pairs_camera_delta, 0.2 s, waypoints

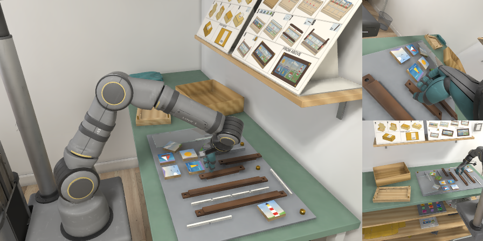R 94 152 921, 3 89 45, -29 -42 86, 13, tips 13 26 105, 18 52 105, 3 52 105. Base. Camera 631, -3 -89 -45

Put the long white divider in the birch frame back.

position x=+0 y=+0 z=+0 rotation rx=-0.1 ry=+0.0 rz=-0.1 thumb thumb_x=+0 thumb_y=+0 thumb_z=+0 index index_x=+0 index_y=+0 index_z=+0 middle middle_x=+0 middle_y=+0 middle_z=+0 | base forward=+11 left=-37 turn_left=-1.7
